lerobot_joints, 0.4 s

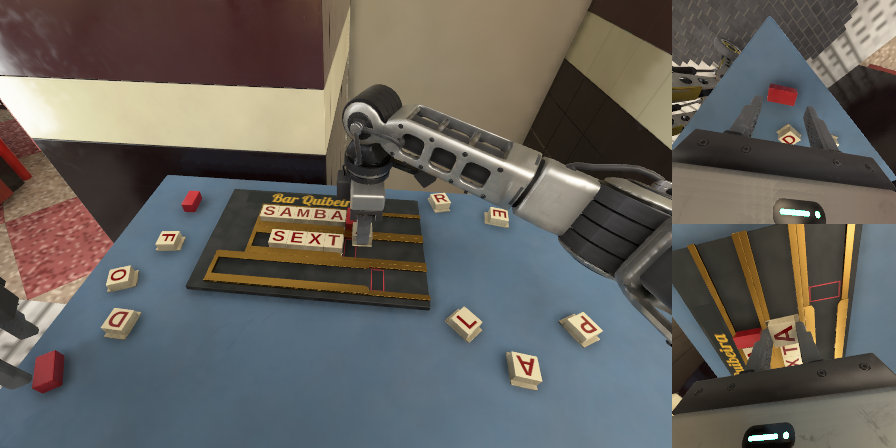R joints 69 14 -71 76 -113 98 150, 497 -47 68, 0 0 -100, -100 6 0, 33. L joints 99 99 -114 126 80 -79 -34, 280 401 67, 0 0 -100, 89 46 0, 59. Torso joints 413. Base. Head 0 46. Camera 121 0 467, 70 0 -72, 0 -100 0
{"right_j1.pos": 69.0, "right_j2.pos": 14.2, "right_j3.pos": -71.0, "right_j4.pos": 76.1, "right_j5.pos": -113.0, "right_j6.pos": 97.7, "right_j7.pos": 150.1, "right_grip.pos": 30, "left_j1.pos": 98.8, "left_j2.pos": 99.1, "left_j3.pos": -113.6, "left_j4.pos": 126.5, "left_j5.pos": 79.9, "left_j6.pos": -78.7, "left_j7.pos": -34.0, "left_grip.pos": 53, "t1.pos": 412.8, "forward.pos": 0.0, "left.pos": 0.0, "turn_left.pos": 0.0, "pan.pos": 0.0, "tilt.pos": 45.9}

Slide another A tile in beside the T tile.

{"right_j1.pos": 66.9, "right_j2.pos": 13.0, "right_j3.pos": -72.2, "right_j4.pos": 74.3, "right_j5.pos": -115.1, "right_j6.pos": 94.9, "right_j7.pos": 152.2, "right_grip.pos": 20, "left_j1.pos": 98.8, "left_j2.pos": 99.1, "left_j3.pos": -113.5, "left_j4.pos": 126.5, "left_j5.pos": 79.8, "left_j6.pos": -78.8, "left_j7.pos": -34.0, "left_grip.pos": 53, "t1.pos": 412.8, "forward.pos": 0.0, "left.pos": 0.0, "turn_left.pos": 0.0, "pan.pos": -0.1, "tilt.pos": 45.9}
